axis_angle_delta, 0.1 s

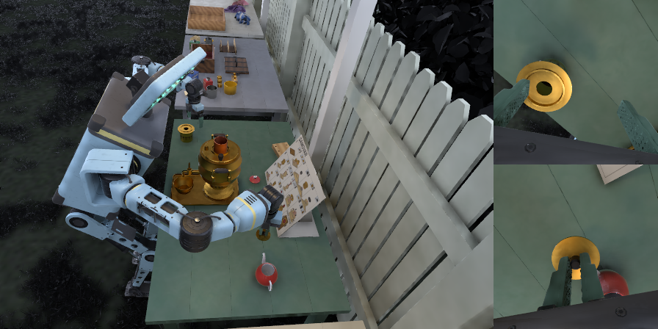R 602 -290 128, 1 0 -100, 97 -26 1, 12. L 303 453 151, 0 0 -100, 57 -82 0, 110. Base. Camera 371 -1016 1155, 13 73 -67, 99 -9 9

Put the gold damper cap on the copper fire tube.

right position: -0.2 0.5 3.4; gripper: 0.0
left position: -1.8 0.8 -0.7; rotation: 0.00 0.00 -1.00 1.5
base: 0.0 0.0 0.0
